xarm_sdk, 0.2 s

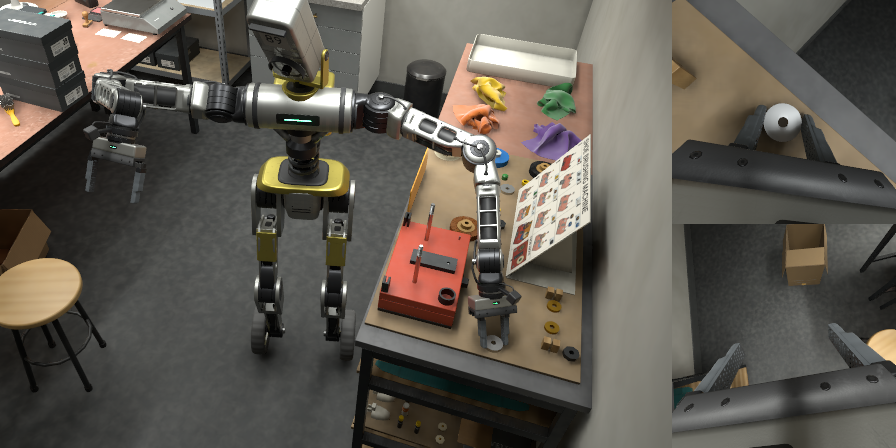R 441 -399 353, 55 -15 -82, -26 -97 0, 110. L 545 546 27, 56 15 -82, 26 -97 0, 47. Base. Camera 1466 158 1232, -74 -2 -67, -6 100 3
right.set_servo_cartesian([441.0, -399.3, 353.2, 180.0, -34.9, -14.8])
right.set_gripper_position(850)
left.set_servo_cartesian([545.3, 545.7, 27.1, 179.9, -35.4, 15.0])
left.set_gripper_position(360)
base.move(0.0, 0.0, 0.0)

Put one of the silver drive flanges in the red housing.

right.set_servo_cartesian([441.1, -399.3, 353.2, 180.0, -34.9, -14.8])
left.set_servo_cartesian([545.3, 545.7, 29.1, 179.8, -35.4, 15.0])
left.set_gripper_position(283)
